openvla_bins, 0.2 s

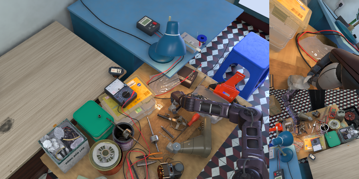R 209 71 1404, -3 47 88, -36 -83 42, 0, tips 11 38 102, 17 45 105, 3 46 104, -10 40 102, -24 42 92. Camera 1244, 4 -55 -84

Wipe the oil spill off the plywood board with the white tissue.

133 129 132 128 128 128 2 128 128 128 128 128 128 128 128 128 128 128 128 128 128 128
